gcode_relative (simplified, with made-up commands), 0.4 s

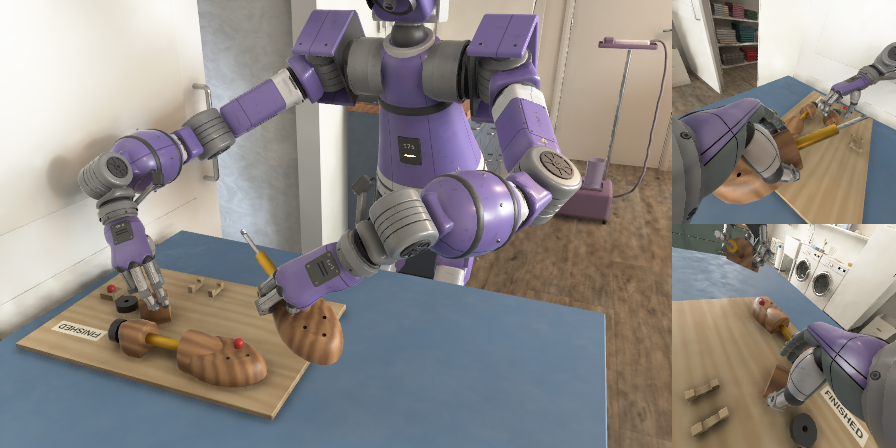R 586 -254 63, -18 18 -97, 71 70 0, 64, tips 15 8 125, 24 88 126, 7 87 125, -10 40 66. L 594 28 139, -39 -54 -74, -85 51 8, 55, tips 14 -11 124, 24 -80 125, 7 -82 125, -10 -43 55. Base. Camera 1166 415 559, -80 -43 -41, -47 88 -1

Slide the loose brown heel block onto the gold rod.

T1 G91 G1 X0.2 Y0.5 Z-22.6 A0.5 B0.4 C0.0 S68.7
T2 G91 G1 X0.0 Y0.0 Z0.0 A0.0 B0.0 C0.0 S40.7
